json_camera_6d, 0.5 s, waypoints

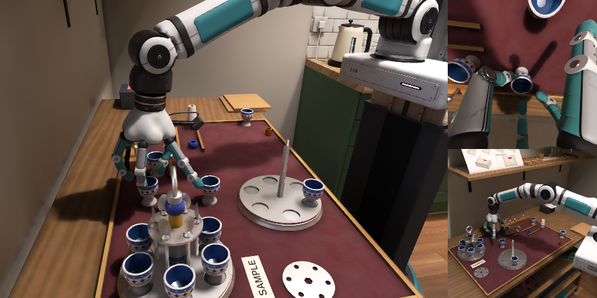R -163 53 657, -14 90 41, -59 26 -76, 53, tips 0 -35 147, 111 -36 131, 20 28 147, -20 28 147, -113 -36 129. Base. Camera 431, 4 -89 -45
{"arm": {"position": [-0.163, 0.053, 0.657], "rotation": [0.796, 0.347, -0.496, -0.590, 0.262, -0.764], "gripper": 0.053, "thumb": [0.000, -0.035, 0.147], "index": [0.111, -0.036, 0.131], "middle": [0.020, 0.028, 0.147], "ring": [-0.020, 0.028, 0.147], "little": [-0.113, -0.036, 0.129]}, "base": [0.000, 0.000, 0.000]}

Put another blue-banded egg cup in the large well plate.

{"arm": {"position": [-0.165, 0.073, 0.667], "rotation": [0.796, 0.347, -0.496, -0.590, 0.263, -0.763], "gripper": 0.042, "thumb": [0.000, -0.029, 0.147], "index": [0.113, -0.037, 0.129], "middle": [0.017, 0.023, 0.147], "ring": [-0.017, 0.024, 0.147], "little": [-0.113, -0.036, 0.129]}, "base": [0.000, 0.000, 0.000]}
